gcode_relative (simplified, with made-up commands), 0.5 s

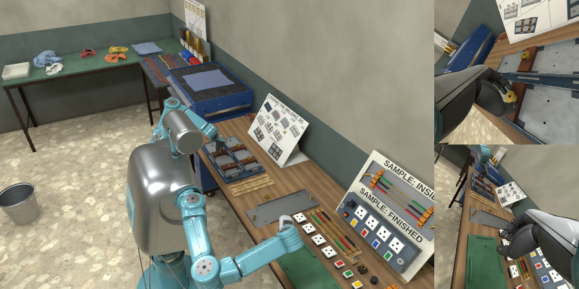R 391 -437 192, 15 21 -97, 55 79 26, 22, tips 15 29 124, 22 65 125, 4 65 125. L 450 341 65, 0 0 -100, -62 -79 0, 31, tips 15 -24 124, 24 -70 125, 6 -70 125. Base. Camera -128 -1109 1198, 30 76 -57, 92 -39 -4

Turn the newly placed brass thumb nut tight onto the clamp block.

T1 G91 G1 X0.0 Y0.0 Z0.0 A0.0 B0.0 C0.0 S22.1
T2 G91 G1 X0.0 Y0.2 Z0.3 A0.0 B0.0 C0.0 S22.0
T2 M100 (thumb) 0.2 -2.8 0.1
T2 M100 (index) -0.5 6.4 0.0
T2 M100 (middle) 0.0 7.0 0.1
